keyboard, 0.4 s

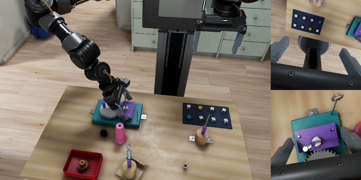R -38 720 640, 49 87 -8, -15 0 -99, 102. L 248 414 616, 0 100 0, -99 0 12, 110. Base. Camera 1554, 0 70 72, 100 0 0

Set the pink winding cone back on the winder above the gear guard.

R> a9 r17
